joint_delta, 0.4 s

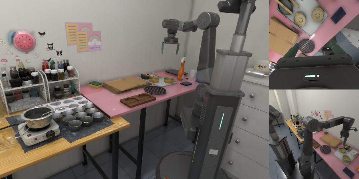R joints -38 20 66 0 94 38, 465 231 1079, 0 0 -100, 0 -100 0, 110. Torso joints 327. Base. Camera -1025 401 1292, 93 7 -36, 9 -99 5

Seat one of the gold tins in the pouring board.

B537471500
